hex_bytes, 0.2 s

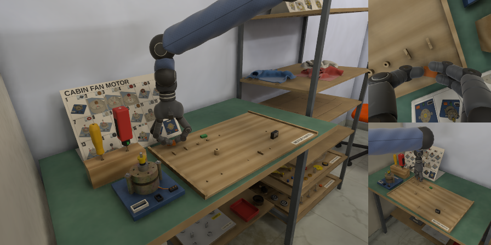R -77 415 789, 0 100 -1, -99 0 -10, 16, tips 0 -23 159, 15 7 159, -15 24 161. Base. Camera 445, -3 39 92, 100 7 0

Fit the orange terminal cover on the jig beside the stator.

8967FF6EE8097F67AFFE8800800800800800800800800800800800800
